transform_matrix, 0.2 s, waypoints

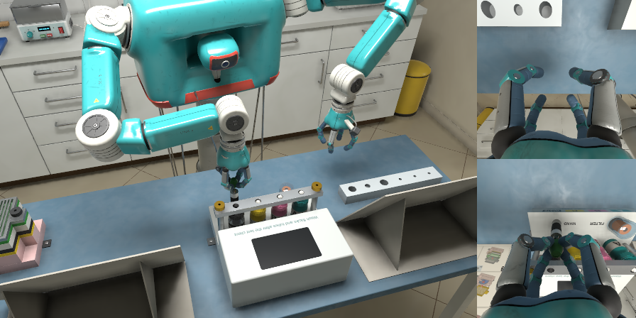R 392 -72 151, 0 0 -100, 80 59 0, 12, tips 0 -13 120, 13 0 119, 0 13 120, -13 0 120. L 338 279 131, 0 0 -100, 60 -80 0, 55, tips 0 34 123, 34 0 123, 0 -34 123, -34 0 124. Base. Camera 1054 -320 838, -71 28 -65, 39 92 -2
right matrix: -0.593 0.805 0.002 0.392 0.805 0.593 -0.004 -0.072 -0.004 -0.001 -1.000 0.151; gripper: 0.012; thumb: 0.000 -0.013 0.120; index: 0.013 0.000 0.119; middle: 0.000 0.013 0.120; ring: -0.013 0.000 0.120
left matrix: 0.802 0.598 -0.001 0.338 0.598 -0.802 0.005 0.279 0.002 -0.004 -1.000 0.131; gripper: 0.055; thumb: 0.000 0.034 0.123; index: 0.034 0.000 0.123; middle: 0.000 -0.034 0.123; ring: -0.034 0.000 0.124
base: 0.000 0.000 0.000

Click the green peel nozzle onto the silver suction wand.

right matrix: -0.593 0.805 0.010 0.391 0.805 0.593 -0.005 -0.070 -0.010 0.005 -1.000 0.141; gripper: 0.000; thumb: 0.000 0.012 0.101; index: -0.021 0.000 0.090; middle: 0.000 -0.021 0.091; ring: 0.021 0.000 0.090
left index: 0.034 0.000 0.124; ring: -0.034 0.000 0.123
